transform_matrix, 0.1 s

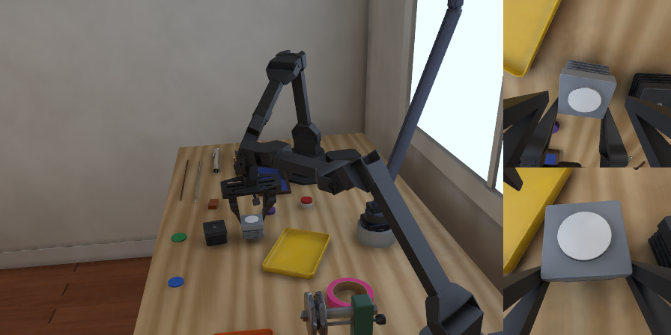R 318 -111 44, 6 60 -80, 99 -12 -2, 59. L 324 -58 98, 0 -30 -95, 100 1 0, 66. Camera 456 1008 689, -12 -91 -40, -99 16 -6
right matrix: 0.106 0.993 0.056 0.318 0.789 -0.118 0.603 -0.111 0.605 -0.020 -0.796 0.044; gripper: 0.059
left matrix: -0.011 1.000 0.000 0.324 0.955 0.010 -0.298 -0.058 -0.298 -0.003 -0.955 0.098; gripper: 0.066

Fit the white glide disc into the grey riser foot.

right matrix: 0.124 0.989 0.080 0.320 0.786 -0.147 0.601 -0.137 0.606 -0.012 -0.796 0.062; gripper: 0.055
left matrix: -0.014 1.000 0.003 0.326 0.953 0.015 -0.301 -0.031 -0.301 -0.001 -0.954 0.126
